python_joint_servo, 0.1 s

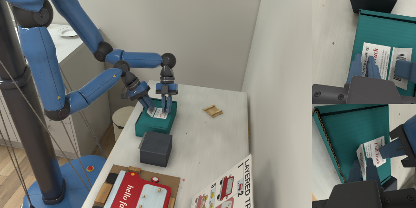R joints -35 -7 112 -29 -87 -34, 451 -90 95, 52 -24 -82, 75 -34 57, 13. L joints -26 27 68 29 -88 -89, 523 -118 89, -11 -49 -86, -90 41 -12, 13. Torso joints 728. Base. Camera 307 -1108 853, 13 80 -59, 99 -17 0
right.servo_j([-0.608, -0.114, 1.960, -0.515, -1.511, -0.592])
right.gripper.move(0.013)
left.servo_j([-0.448, 0.478, 1.192, 0.513, -1.544, -1.560])
left.gripper.move(0.013)
torso.move(0.728)
base.move(0.000, 0.000, 0.000)

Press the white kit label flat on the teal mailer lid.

right.servo_j([-0.626, -0.130, 2.002, -0.520, -1.542, -0.590])
right.gripper.move(0.016)
left.servo_j([-0.451, 0.478, 1.176, 0.516, -1.529, -1.565])
